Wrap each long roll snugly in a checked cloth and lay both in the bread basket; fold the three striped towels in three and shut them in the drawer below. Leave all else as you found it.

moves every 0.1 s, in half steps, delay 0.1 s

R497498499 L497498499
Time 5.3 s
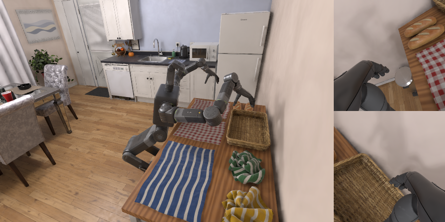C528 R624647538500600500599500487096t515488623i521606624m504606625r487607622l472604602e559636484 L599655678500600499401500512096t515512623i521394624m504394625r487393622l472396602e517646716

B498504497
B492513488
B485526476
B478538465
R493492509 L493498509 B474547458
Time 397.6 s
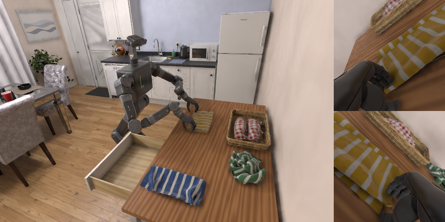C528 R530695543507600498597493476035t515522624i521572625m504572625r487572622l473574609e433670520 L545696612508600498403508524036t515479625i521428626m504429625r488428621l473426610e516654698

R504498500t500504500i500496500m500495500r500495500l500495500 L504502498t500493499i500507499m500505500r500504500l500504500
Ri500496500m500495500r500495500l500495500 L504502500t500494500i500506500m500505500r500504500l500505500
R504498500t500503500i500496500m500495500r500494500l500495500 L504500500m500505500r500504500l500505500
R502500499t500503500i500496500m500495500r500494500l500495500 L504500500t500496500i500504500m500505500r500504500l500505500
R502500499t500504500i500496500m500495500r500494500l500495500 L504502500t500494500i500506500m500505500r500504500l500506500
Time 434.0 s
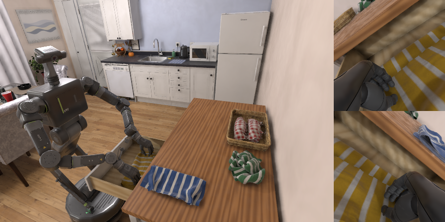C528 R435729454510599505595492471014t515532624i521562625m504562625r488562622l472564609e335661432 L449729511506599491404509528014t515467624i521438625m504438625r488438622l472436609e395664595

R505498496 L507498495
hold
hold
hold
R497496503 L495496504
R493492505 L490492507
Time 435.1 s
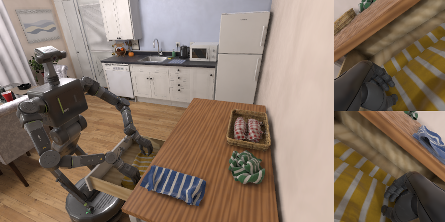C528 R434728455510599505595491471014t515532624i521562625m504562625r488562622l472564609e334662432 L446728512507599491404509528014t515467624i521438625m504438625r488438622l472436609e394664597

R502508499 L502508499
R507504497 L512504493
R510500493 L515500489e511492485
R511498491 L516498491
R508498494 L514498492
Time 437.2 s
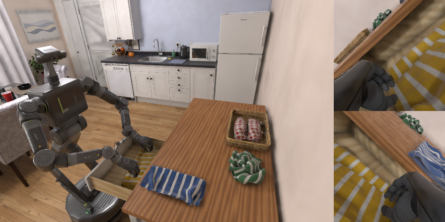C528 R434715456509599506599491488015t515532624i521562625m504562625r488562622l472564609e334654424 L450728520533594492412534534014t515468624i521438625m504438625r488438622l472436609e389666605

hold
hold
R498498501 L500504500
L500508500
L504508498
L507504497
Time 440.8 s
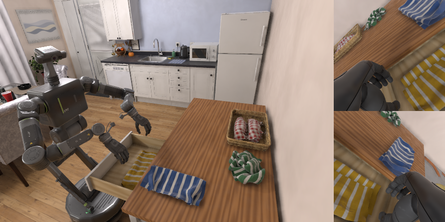C528 R422682453500600500593500463042t515518624i521575626m504575625r488575622l473578609e334642416 L446683514501600500407501537039t515480625i521426625m504426625r488426622l472423610e407644602

L513572510497498482500t500488500i500511500m500511500r500512500l500511500
L515586511495498478500t500496499i500501500m500501500r500505500l500506500
L516596513494500476500t502484495i499508498m501504499r500503500l500505500e470542515
L515596511494500476500t500498500i500504500m500503500e469542509
L518596512494500476500t501490497i500506499m500504499e468544503
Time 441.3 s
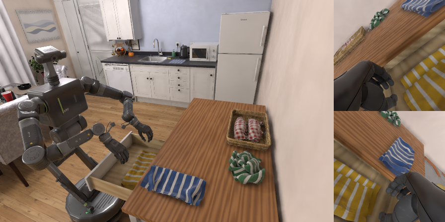C528 R422682453500600500593500463042t515518624i521575626m504575625r488575622l473578609e334642416 L451704517518598496409518536010t516463622i521439624m504437625r488437622l472435610e401653605

L517596510495500478500t502480491i500511496m500507497e466548497
L515588509493500479500t500503501i500499501m500500501e466546493
L510580509494498481500t500497499i500503499m500502500e469542487
L507564506t499514505i500495502m500498502
L503548503t499509503i500497501m500499501
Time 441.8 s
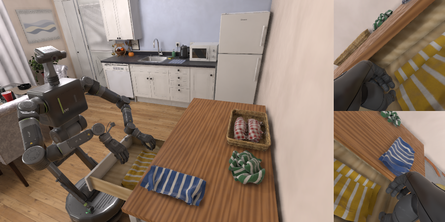C528 R422682453500600500593500463042t515518624i521575626m504575625r488575622l473578609e334642416 L455726519533594492412534534003t516459621i521442624m504440624r488438622l472436610e393664603

L503524501
L500508500
hold
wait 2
L500502500
L502506499
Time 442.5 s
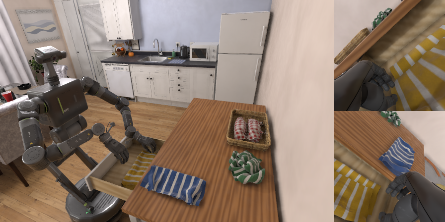C528 R422682453500600500593500463042t515518624i521575626m504575625r488575622l473578609e334642416 L456729519533594492412534534014t515468624i521439625m504439625r488438622l472436610e392665601

L509506496
L517500493
L523500492
L525500492
L525500492t500501500
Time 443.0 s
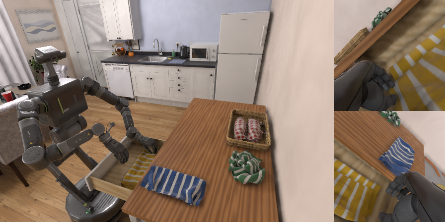C528 R422682453500600500593500463042t515518624i521575626m504575625r488575622l473578609e334642416 L459730517533594492412534534014t515467624i521439625m504439625r488438622l472436610e393665598

L522500491
L522500491
L522500491t500502501
L522500491
L518500492t501502501
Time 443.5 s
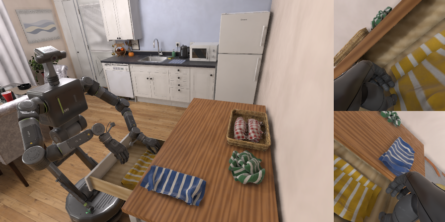C528 R422682453500600500593500463042t515518624i521575626m504575625r488575622l473578609e334642416 L465730515533594492412534534014t515468624i521439625m504439625r488438622l472436610e395664593

L516500496
L512502497
hold
L502502499
hold
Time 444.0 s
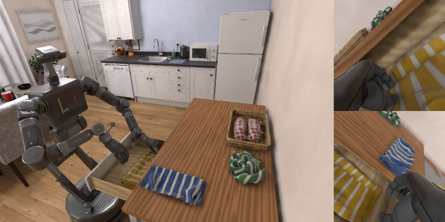C528 R422682453500600500593500463042t515518624i521575626m504575625r488575622l473578609e334642416 L468730514533594492412534534014t515468625i521439625m504439625r488438622l472436610e396664591

hold
hold
R501520502499502498500t500507500i500494500m500494500r500494500l500495500 L498492501500502500500
R504544505500502496500t500513500i500488500m500489500r500489500l500490500 L496484502499502503500e510488509
R505572507500502496500i500487500m500488500r500488500l500489500 L496474500500500504500
R506584508501502493500t501506499i500497499m500498499r500494500 L488472498499500507500t500499500
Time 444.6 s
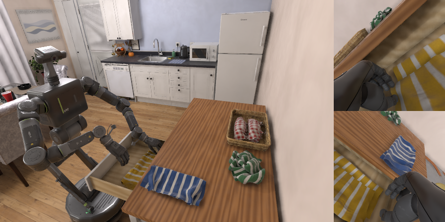C528 R423689453502600500593498462021t515529625i521565626m504566626r488566622l473569609e333646418 L468728513531595492412532535015t516469625i521439625m504439625r488438622l472436610e397662592

R505592511499504494500t502518494i500491497m500495498r500496500l500495500 L472476490501504513500
R507592512499504492500t500502500i500498500m500497500 L454484483502506521500
R507592512499504492500t501509498i500493499m500496500e497540528 L440488476504506524500
R507592510499504492500t502517493i499489496m500494498e497538529 L438492477504506524500
R504586509499504494500t499495502i500502501m500500501e497534529 L450502480502506521500
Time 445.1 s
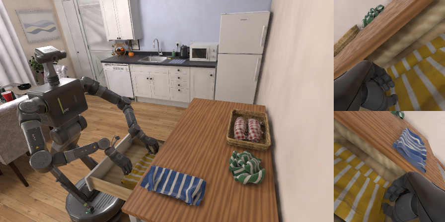C528 R425713456508600500591493459000t516543621i521556623m504560624r488562622l473564609e331657425 L457724509516599493409517539014t516468625i521439625m504439625r488438622l472436610e399659594

R502576506 L466512486502504514500
R502562504 L482520493500504511500
R500546500m500501500 L490520496
R498524501 L495512498500502504500
R498508501
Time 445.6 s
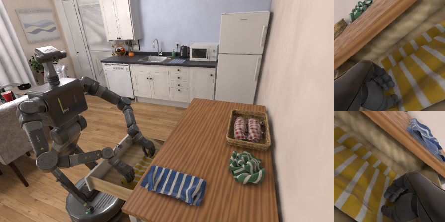C528 R426728457509600500591492459014t514533625i521561626m504561625r488562622l473564609e331662430 L451728507507600493409509541014t516468625i521439625m504439625r488438622l472436610e399660592

hold
hold
hold
R498506501 L498506501
R496514502 L494512502
R486514504 L482510508
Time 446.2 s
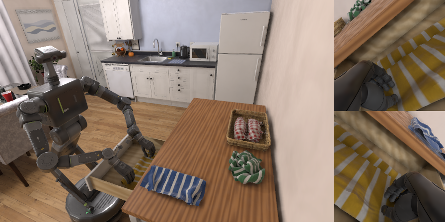C528 R426729457509600499591491458014t514533625i521561626m504561625r488562622l473564609e331663431 L451730507506600493409508541014t516468625i521439625m504439625r488438622l472436610e399660592

R480504509500498500500 L471502513500498500500
R472500510500496500500 L461500516500494500500e492506523
R472500510500494500500t500498500 L459500515500494500500t499501500
R471500508500492500500 L459500515500494500500
R473500509500492500500t500497500 L460498513500494500500
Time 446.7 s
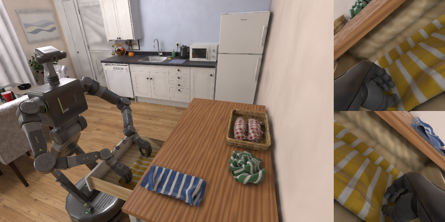C528 R420730459509600500592491462013t515533624i521561626m504561625r488562622l473564609e327664429 L443730510506600493408509538013t515467624i521439625m504439625r488438622l472436610e396662597

R475500507500494500500 L462498512500492500500t499502500
R477500508500494500500t501497500e486494488 L465498510
R480500504 L473500509500496500500
R484498504500496500500t500496501 L479498507500496500500t500502500
hold
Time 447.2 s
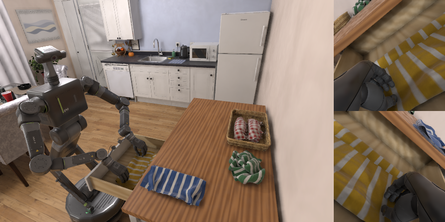C528 R415730460509600500594491466014t516532624i521561626m504561625r488562622l473564609e323663426 L435730513507600493406509534014t514468624i521439625m504439625r488438622l472436610e393664600

L494498501
R497500499 Lt501501500
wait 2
R498490501t499491501i500506500m500506500r500506500l500506500 L498488501t501507500i500494500m500494500r500494500l500494500
R498478501t499484500i500512500m500512500r500510500l500510500 L501476502500502500500t501515500i500488500m500488500r500490500l501490500
R502464499t499482500i500512500m500513500r500513500l500511500 L503466503t500518500i500484500m500484500r500488500l500487500
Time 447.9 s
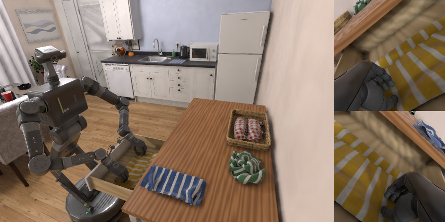C528 R414729460509600500594492467028t515524625i521567626m504567625r488567622l473569610e323663425 L435728513507600494406508533027t516475624i521433625m504433625r488432622l472431610e393664601

R502456499t500493500i500508500m500508500l500509500 L506466504500504500500t499517500i500482500m500483500r500485500l500482500
R502454499t501500500 L510472504502506499500t499516500i500482500m500482500r500486500l500482499
R504456498501500502500t501503500 L518478506502506499500t500515500i500483500m500483500r500483500l500484497
R507456495502502504500 L527484506503506501500r500486499l500491497
R508456492500502504500t500501500e516476487 L534488507503508501500i500495500l500495498
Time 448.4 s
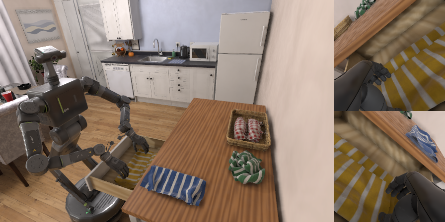C528 R415718460508600501594493466042t515518625i521575626m504575625r487576622l473578610e324659423 L438722514506600494408508538078t515500624i521406625m504407626r488409622l472406607e396660602

R509456492 L541490509503508501500
R511456491499500503500 L543492510503508501500e521476498
R511456491500500504500 L543490508503508501500
R509456490500502504500 L539492505503508501500
R509456490 L534496503503506501500
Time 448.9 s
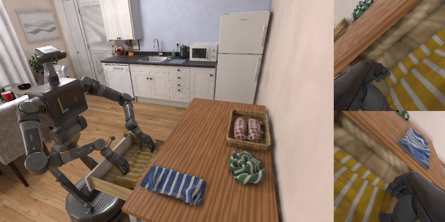C528 R418708457505600500594496465041t515518625i521575626m504575625r487576622l473578610e328654420 L449721516505600497411506544081t515501624i521405625m504405626r488405621l472405607e400655602

R508454492501502502500 L529496501503506501500
R506456493 L522498501502506499500
R506456493499500503500 L522500501502504499500
R505454491499500503500 L520504502502504499500
R506454493 L520504500502504499500
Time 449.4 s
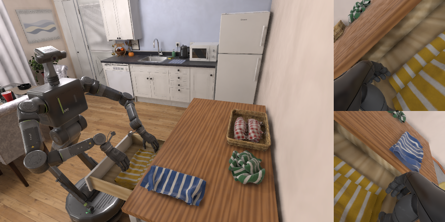C528 R420697455503600500593497464041t515518625i521575626m504575625r487576622l473578610e330649418 L456721516504600498413504548081t515501624i521405625m504405626r488405621l472405607e402653599

R504456494501502502500 L517506499502504499500
R504456494500502504500e515476494 L514506498500504500500
R504458494e515474494 L513506499500504500500
R502462495 L511506500500504500500
R500470496 L506506499
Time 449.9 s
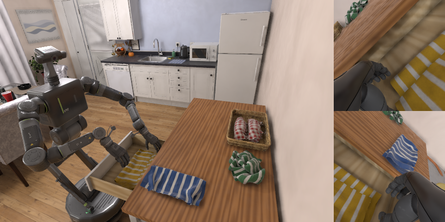C528 R421687453501600500593499464041t515518625i521575626m504575625r487576622l473578610e333644417 L460723516504600499414504551081t515501624i521405625m504405626r488405621l472405607e403653597

R500476496 L504506498502502499500
R499486498
hold
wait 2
L498506505
L499514509502498499500
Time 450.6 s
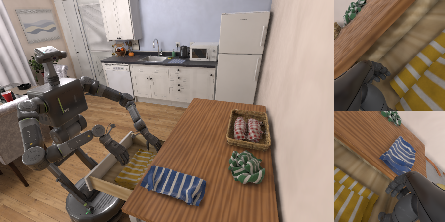C528 R422684453501600500593499464041t515518625i521575626m504575625r487576622l473578610e333643416 L460724515504600500415504552081t515501624i521405625m504405626r488405621l472405607e403653596

L500520511504496498500
L501520506
L500520504
L499518503
L498512501
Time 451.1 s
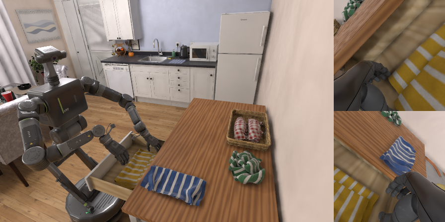C528 R422684453501600500593499464041t515518625i521575626m504575625r487576622l473578610e333643416 L461730517505600501414503551081t515501624i521405625m504405626r488405621l472405607e402655595

hold
hold
hold
Lt500494500i500505500m500505500r500506500l500505502
L500498500501500497500t500488500i500511500m500511500r500512500l500510502
L502498499t500487500i500512500m500512500r500513500l500511502
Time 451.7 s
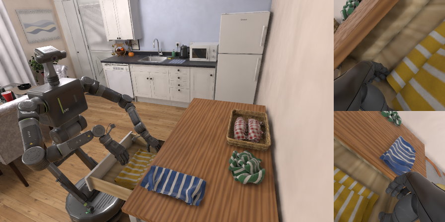C528 R422684453501600500593499464041t515518625i521575626m504575625r487576622l473578610e333643416 L461731517505600502414503551077t515500624i521408625m504408626r488408621l472407608e402655594

L503500497499500498500t500487500i500511500m500512500r500512500l500511500
L505500496t500488500i500512500m500512500r500512500l500512500
L505500496499500498500t500488500i500512500m500513500r500512500l500512500
L506500498498500496500t500489500i500511500m500508500r500506500l500505500
L506500498t500490500i500506500m500506500r500505500l500505500
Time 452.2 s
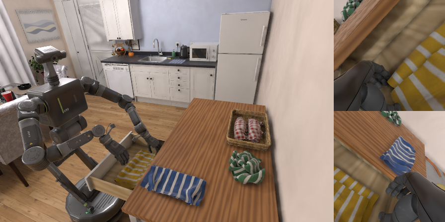C528 R422684453501600500593499464041t515518625i521575626m504575625r487576622l473578610e333643416 L462731516506600502414504551040t514483624i521427626m504428626r488428621l472427609e402656593

L506500498t501495499i500504499m500503499r500506500l500505500
L506500498t502478494i500513496m500509497r500508500l500508500
L506500498t504465487i499521493m500513496r500507500l500507500
L506498498497500497500t503470489r500505500
R498496501 L506496498t502488496i500508498r500505500l500505500
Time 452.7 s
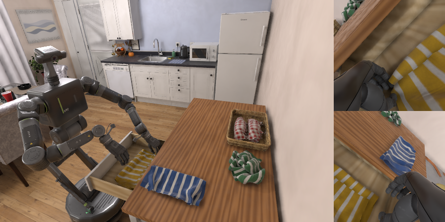C528 R422684453501600500593499464041t515518625i521575626m504575625r487576622l473578610e333643416 L464731516507600501414505551000t516457619i521443622m504441623r488438621l472436609e402656592

L504498498t501497500i500506500m500502501r500505500l500505500
L503498497t500502501i500505500m500500502r500505500l500505500
L503498497499500498500t499504502i500504500m500500502r500505500l501505500
L505498496t499505502i500503500m500501501r500505500l501505500
L505498496t500505503i500501501m500501501
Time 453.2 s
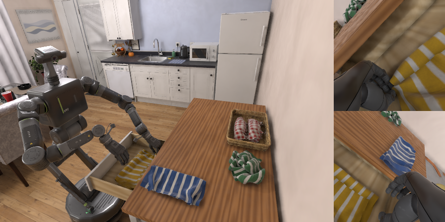C528 R422684453501600500593499464041t515518625i521575626m504575625r487576622l473578610e333643416 L465731515508600500414507551001t516460621i521445624m504444624r488445622l472443609e402656591

L506498498499500498500t500504502r500503500
L504498498l500502500
L504498498i500501500m500501500r500502500l500502500
L502498499499500498500t500501500r500502500l500502500
hold
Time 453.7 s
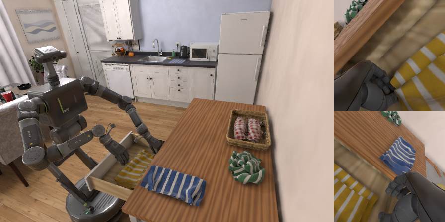C528 R422684453501600500593499464041t515518625i521575626m504575625r487576622l473578610e333643416 L466731514509600499414508551004t515465623i521446625m504445625r487449622l473447609e402656589

Lt500502501
Li500499501
L498498501m500500501
Lr500501500l500501500e506494498
Lt500501500i500501499m500501500
Ll500502500
